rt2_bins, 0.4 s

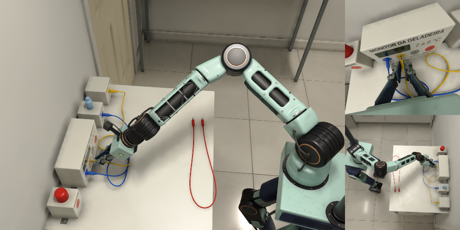R 735 100 66, 64 12 -76, 18 -98 0, 10. Base. Camera 295 728 1184, 17 -62 -77, -96 -27 1

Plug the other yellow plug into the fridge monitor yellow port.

0 137 130 128 128 128 128 255 128 128 128
